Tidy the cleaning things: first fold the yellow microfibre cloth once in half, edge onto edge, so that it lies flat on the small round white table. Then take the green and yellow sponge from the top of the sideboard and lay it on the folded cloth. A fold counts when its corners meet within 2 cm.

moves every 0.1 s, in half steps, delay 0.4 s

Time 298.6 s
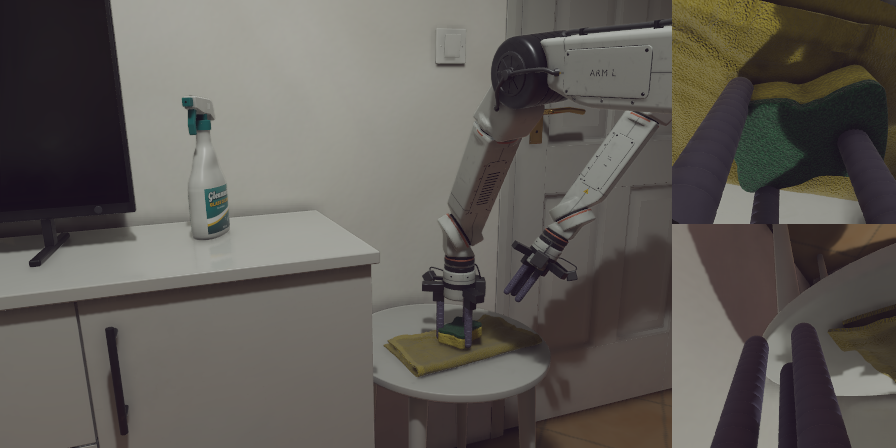C512 R605615550450586512543536417021e685477518 L559622504500600500566500575061e572482441

R519456460 L506434490
R521452456 L509420483
R519450453 L516414475
R519450453 L522414465
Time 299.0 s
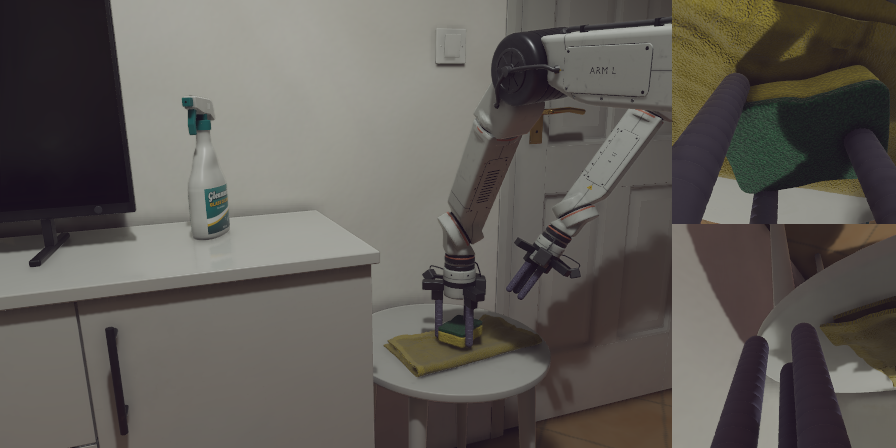C512 R607612547450586512543536417021e689474518 L559620503500600500566500575078e572480441

R520456457 L529422457
R516462463 L531434453
R512472473 L529448457
R506482483 L523464464
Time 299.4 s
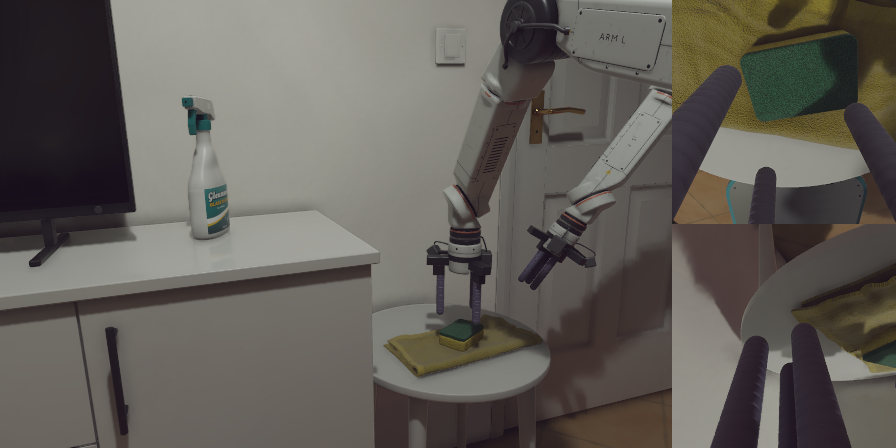C512 R611602538450586512542537417021e699467517 L562603500500600500566500575081e574464438

R503492489 L513482479
L504494491
hold
L501498497
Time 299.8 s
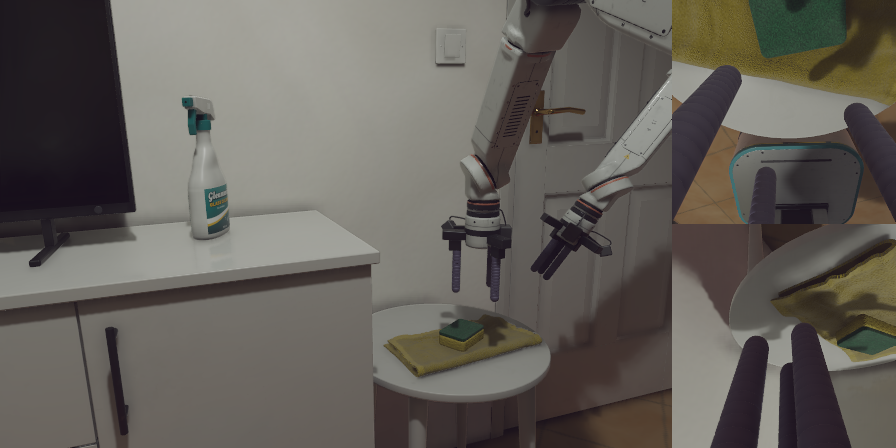C512 R614593531450586512542537417021e706460514 L568588491499600500566500575081e579447431

R501496497500500500540
R501496497500500500540
R499498498500500500540
R499500498500500500540
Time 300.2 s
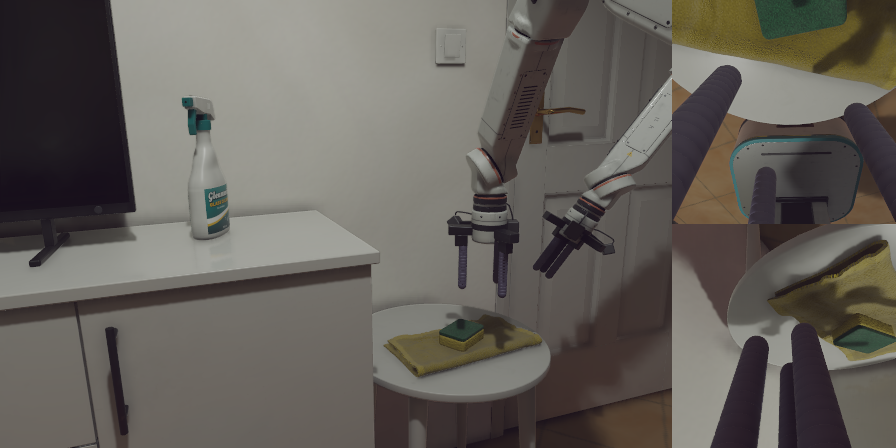C512 R615592530450586512543537417021e706459514 L570586488500600500566500575081e580444429

R499498498500500500525
hold
hold
R501498497
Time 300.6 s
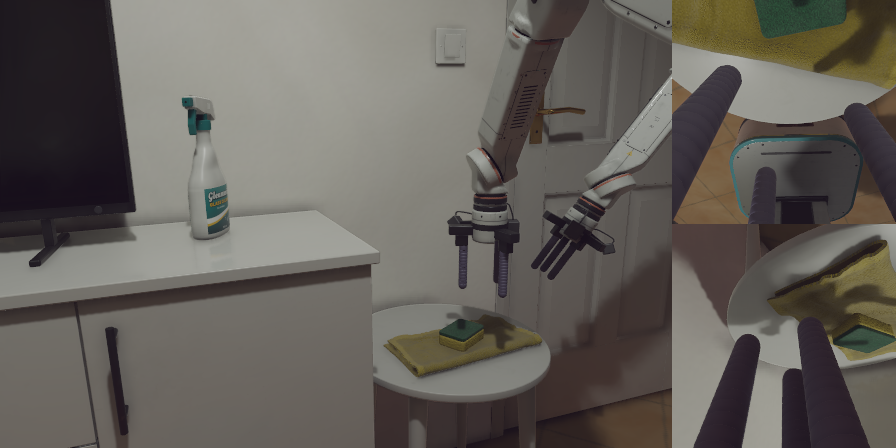C512 R615592530450586512543536417045e706459514 L570586488500600500566500575081e580444429

hold
hold
hold
hold
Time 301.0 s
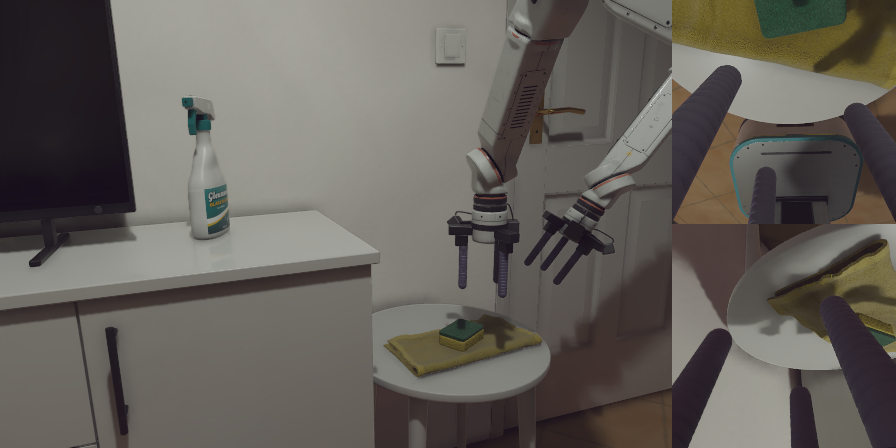C512 R615592530450586512543536417070e706459514 L570586488500600500566500575081e580444429

hold
hold
hold
hold
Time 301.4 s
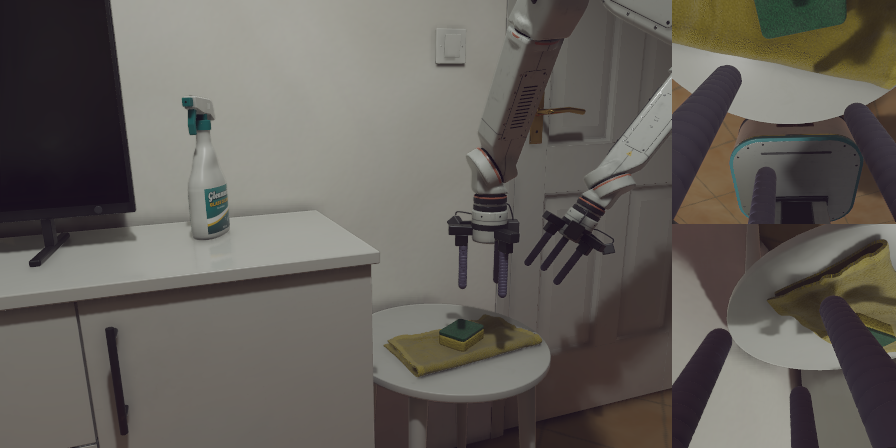C512 R615592530450586512543536417070e706459514 L570586488500600500566500575081e580444429

hold
hold
hold
hold
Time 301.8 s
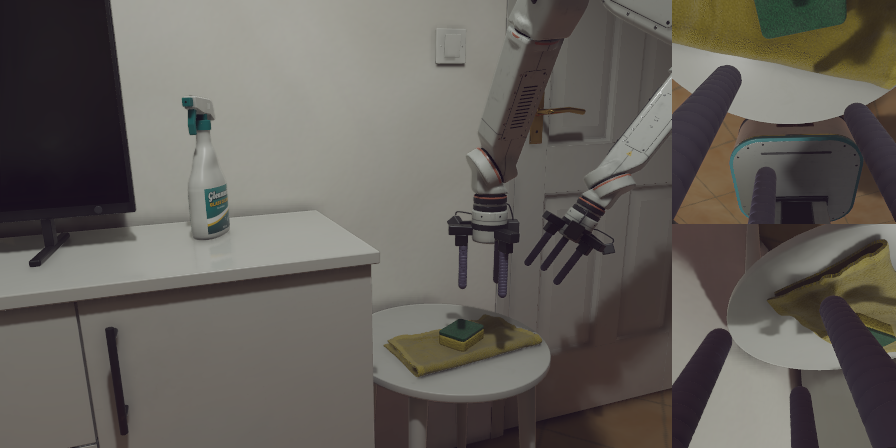C512 R615592530450586512543536417070e706459514 L570586488500600500566500575081e580444429

done
